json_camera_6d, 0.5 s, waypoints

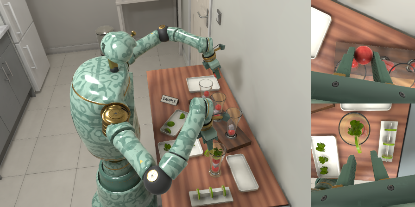R 212 165 1101, 24 70 67, 34 58 -74, 29. L 334 -159 1484, 42 63 65, 26 60 -76, 33. Base. Camera 1083, -8 -77 -64
{"right": {"position": [0.212, 0.165, 1.101], "rotation": [0.909, -0.406, 0.098, 0.340, 0.583, -0.738], "gripper": 0.029}, "left": {"position": [0.334, -0.159, 1.484], "rotation": [0.867, -0.490, -0.088, 0.261, 0.598, -0.757], "gripper": 0.033}, "base": [0.000, 0.000, 0.000]}

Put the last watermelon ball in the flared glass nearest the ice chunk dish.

{"right": {"position": [0.212, 0.165, 1.101], "rotation": [0.908, -0.406, 0.097, 0.340, 0.583, -0.738], "gripper": 0.029}, "left": {"position": [0.362, -0.057, 1.317], "rotation": [0.797, -0.254, -0.547, -0.296, 0.626, -0.722], "gripper": 0.030}, "base": [0.000, 0.000, 0.000]}
